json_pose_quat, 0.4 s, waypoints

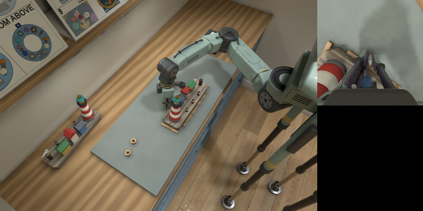R 656 151 43, 0 0 -100, 64 -76 0, 14. Base. Camera 320 730 977, 32 -48 -82, -84 -54 -1
{"arm": {"position": [0.656, 0.151, 0.043], "rotation": [0.002, -0.939, -0.343, -0.002], "gripper": 0.014}, "base": [0.000, 0.000, 0.000]}

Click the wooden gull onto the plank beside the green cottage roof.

{"arm": {"position": [0.658, 0.148, 0.057], "rotation": [0.002, -0.938, -0.347, -0.002], "gripper": 0.000}}
